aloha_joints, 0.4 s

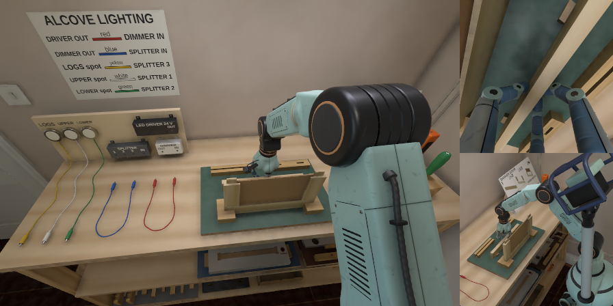R joints -2 33 92 0 47 3, 526 23 53, 0 0 -100, 100 0 0, 19, tips 0 -21 146, 13 9 144, -12 9 144. Torso joints 270. Base. Camera 55 201 664, 72 -8 -69, -10 -99 0
[-0.043, 0.578, 1.598, -0.007, 0.828, 0.051, 0.13, 0.000, -0.021, 0.146, 0.013, 0.009, 0.144, -0.012, 0.009, 0.144, 0.270, 0.000, 0.000, 0.000]

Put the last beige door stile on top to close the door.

[-0.043, 0.542, 1.591, -0.007, 0.869, 0.052, 0.03, 0.000, -0.013, 0.143, 0.010, 0.004, 0.142, -0.009, 0.003, 0.142, 0.270, 0.000, 0.000, 0.000]
